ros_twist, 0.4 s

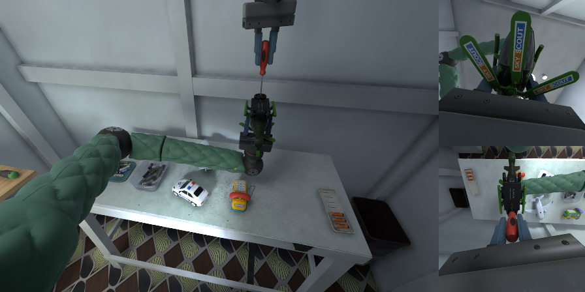R 670 -19 562, 0 -6 -100, -22 97 -6, 22. L 651 -29 396, 0 1 100, -1 100 -1, 57. Base. Head 9 39. Camera 149 14 685, 76 13 -64, 16 -99 0

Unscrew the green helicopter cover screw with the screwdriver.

right_twist: {linear: {x: 0.005, y: -0.004, z: -0.001}, angular: {x: 0.03, y: 0.15, z: 2.18}}
right_gripper: {position: 0.000}
left_twist: {linear: {x: 0.000, y: 0.000, z: 0.000}, angular: {x: 0.00, y: 0.00, z: 0.00}}
left_gripper: {position: 0.047}
cmd_vel: {linear: {x: 0.000, y: 0.000}, angular: {z: 0.000}}
head: {pan: 0.00, tilt: 0.00}
